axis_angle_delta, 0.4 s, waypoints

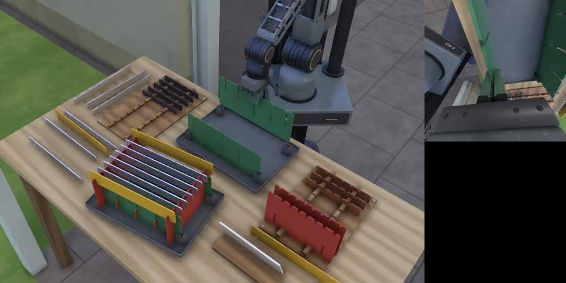R 285 -184 975, 0 0 -100, 75 -66 0, 3. Base. Camera 1446 -340 1952, -70 1 -71, 1 100 0

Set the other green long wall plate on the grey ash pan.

position: 0.0 -0.1 -0.8; rotation: 0.15 0.97 -0.20 0.1; gripper: 0.0
base: 0.0 0.0 0.0
